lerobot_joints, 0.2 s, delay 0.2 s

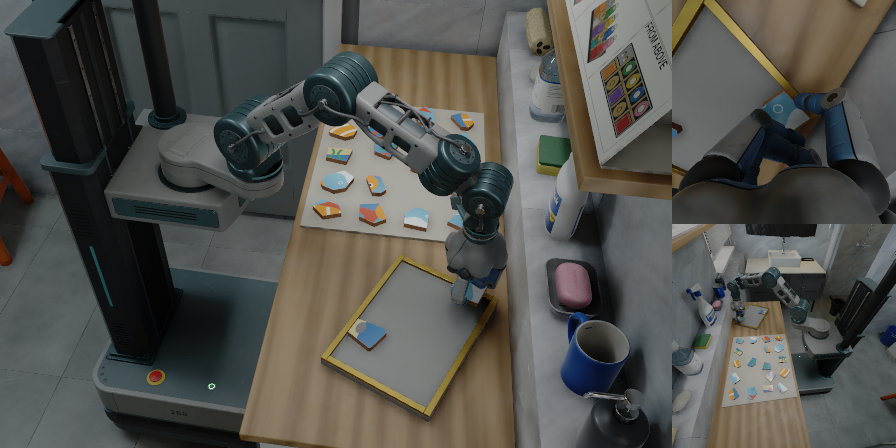R joints 20 4 41 76 -13 63 7, 660 -213 63, 4 9 -99, 94 -34 0, 0, tips 0 22 127, 32 0 159, 0 -18 95, -31 0 159. Torso joints 513. Base. Camera 537 -1071 1047, -11 70 -71, 99 17 2
{"j1.pos": 20.3, "j2.pos": 4.2, "j3.pos": 41.0, "j4.pos": 75.6, "j5.pos": -12.9, "j6.pos": 63.1, "j7.pos": 6.9, "grip.pos": 0, "thumb_x.pos": 0.0, "thumb_y.pos": 22.4, "thumb_z.pos": 127.0, "index_x.pos": 31.7, "index_y.pos": 0.0, "index_z.pos": 158.9, "middle_x.pos": 0.0, "middle_y.pos": -17.9, "middle_z.pos": 94.6, "ring_x.pos": -31.1, "ring_y.pos": 0.0, "ring_z.pos": 158.9, "t1.pos": 513.1, "forward.pos": 0.0, "left.pos": 0.0, "turn_left.pos": 0.0}

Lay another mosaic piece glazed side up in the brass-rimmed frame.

{"j1.pos": 20.9, "j2.pos": 4.6, "j3.pos": 42.8, "j4.pos": 72.9, "j5.pos": -13.2, "j6.pos": 63.8, "j7.pos": 6.7, "grip.pos": 0, "thumb_x.pos": 0.0, "thumb_y.pos": 28.3, "thumb_z.pos": 120.6, "index_x.pos": 18.4, "index_y.pos": 0.0, "index_z.pos": 154.0, "middle_x.pos": 0.0, "middle_y.pos": -22.6, "middle_z.pos": 94.9, "ring_x.pos": -18.3, "ring_y.pos": 0.0, "ring_z.pos": 154.0, "t1.pos": 513.1, "forward.pos": 0.1, "left.pos": 0.0, "turn_left.pos": 0.0}
